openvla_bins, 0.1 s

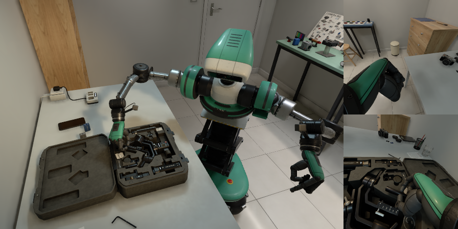R -215 164 1113, 33 82 46, -30 55 -78, 1, tips 18 35 106, 19 56 108, 6 45 63, -10 43 56, -22 41 51. L 403 246 761, -58 77 25, -40 -54 74, 0, tips 21 -44 80, 17 -48 124, 6 -44 74, -10 -41 66, -22 -39 59. Base. Camera 1615, 2 -81 -58

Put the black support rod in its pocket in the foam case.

129 129 128 128 128 128 0 128 127 129 128 129 129 128 128 128 128 128 128 128 128 128 128 128 128 128 128 128 0 128 128 128 128 128 128 128 128 128 128 128 128 128 128 128 128 128 128
